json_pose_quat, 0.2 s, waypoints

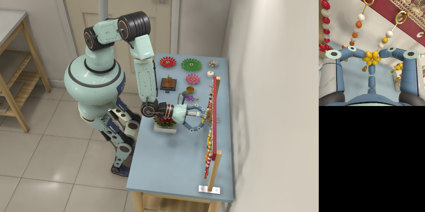R 539 -297 162, 98 6 -18, 6 -100 -1, 36, tips 0 -26 132, 22 13 132, -23 13 132. Base. Camera 507 -1154 1145, -14 67 -73, 98 19 -1
{"arm": {"position": [0.539, -0.297, 0.162], "rotation": [0.022, -0.768, -0.019, -0.640], "gripper": 0.036, "thumb": [0.000, -0.026, 0.132], "index": [0.022, 0.013, 0.132], "middle": [-0.023, 0.013, 0.132]}, "base": [0.000, 0.000, 0.000]}

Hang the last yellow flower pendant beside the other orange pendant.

{"arm": {"thumb": [0.000, -0.027, 0.132], "index": [0.023, 0.014, 0.132], "middle": [-0.023, 0.014, 0.132]}}
